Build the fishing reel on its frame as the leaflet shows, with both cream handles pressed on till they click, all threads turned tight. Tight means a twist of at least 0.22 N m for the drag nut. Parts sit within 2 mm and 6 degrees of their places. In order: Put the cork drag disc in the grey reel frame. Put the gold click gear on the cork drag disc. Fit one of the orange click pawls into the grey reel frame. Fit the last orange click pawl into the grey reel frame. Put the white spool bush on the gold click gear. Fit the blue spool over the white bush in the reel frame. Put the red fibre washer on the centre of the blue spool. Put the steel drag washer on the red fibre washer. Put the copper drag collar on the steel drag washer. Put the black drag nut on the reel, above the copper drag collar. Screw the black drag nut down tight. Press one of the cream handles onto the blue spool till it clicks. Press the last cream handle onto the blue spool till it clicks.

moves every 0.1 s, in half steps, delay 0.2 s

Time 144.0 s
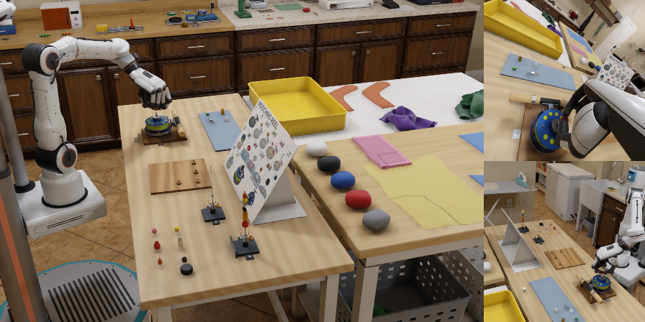C528 R409719769499600499596500470002t524550654i526583656m509563589r486560580l469559573e331633685

R497502500506500501500
R496506498508500501500
R496508498
R499510498
R500510497
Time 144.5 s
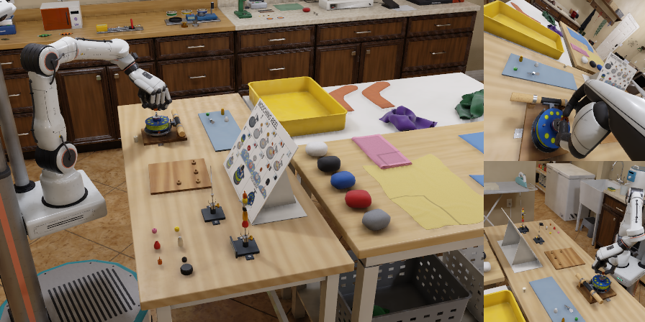C528 R408720770499600502595502470002t524550654i526583656m509563589r486560580l469559573e330633683

R502508496
R500508497
R499508498
R499512498
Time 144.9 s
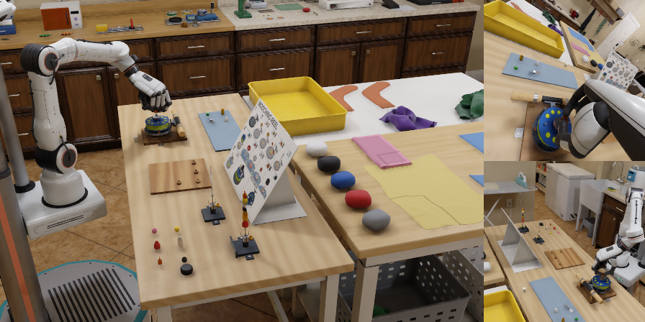C528 R408722769499600503596502470002t524550654i526583656m509563589r486560580l469559573e330633684

R500516497
R500516497
R500510497
hold
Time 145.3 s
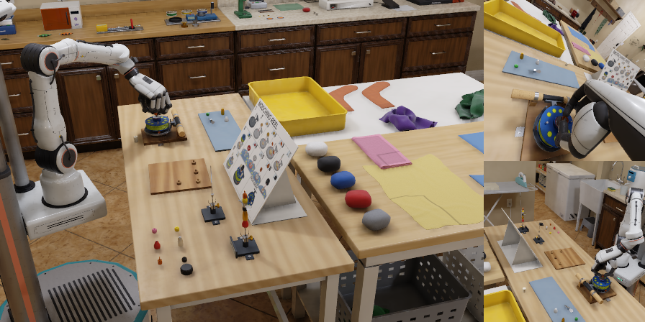C528 R408725769499600502596502471002t524550654i526583656m509563589r486560580l469559573e331633684

hold
hold
Rt501508497i501493497
Rt500500499i500499500
Rt500499500i500501500
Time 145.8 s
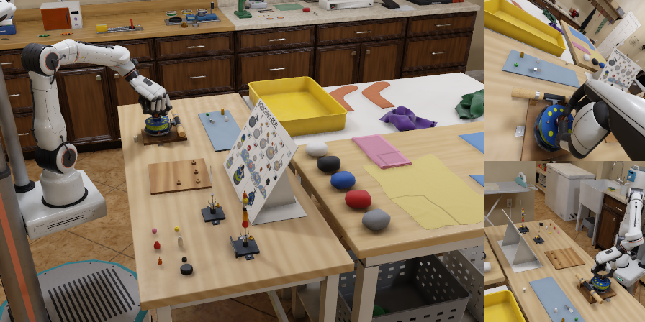C528 R408726769499600503596502470002t524549654i526583656m509563589r486560580l469559573e331633684

Rt500498500i500502500
R499500498t500498500i500503500
Rt500497500i500503500
Rt500494500i499506500m500499506r500500504l501498503
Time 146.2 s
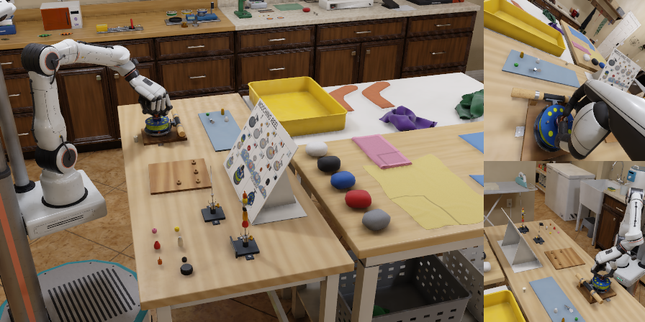C528 R408726769499600503596502470005t525548654i525585656m509563589r486560580l469559573e331633684

Rm500498510r500498505l501497505
Ri499504500m500499512r500496506l501497508
Rm500500509r500498507l500499505
Rm500500506l500500504
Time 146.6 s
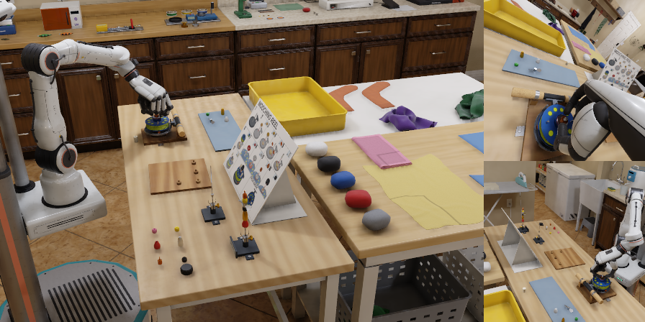C528 R408726769499600503596502470013t524542654i525591656m509561599r486558585l469556577e331633684

Rm500500503r500500506l501500502
R502494499m500500502r500500503l501500502
R502484499r500500503l501500502
R499478498r500500502l500500502
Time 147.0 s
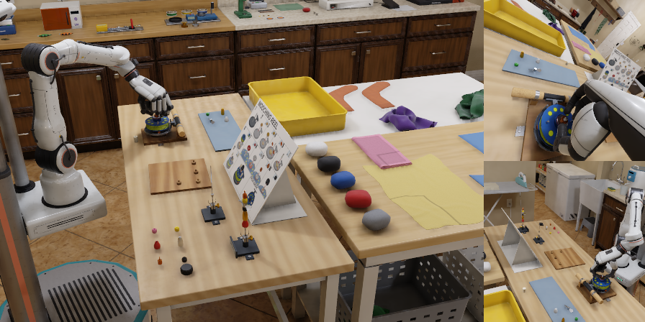C528 R408726770499600503596502470014t524541654i524592656m509561604r486557592l470556582e331633684

R499480498
R500486497l500499502
R500488497
hold
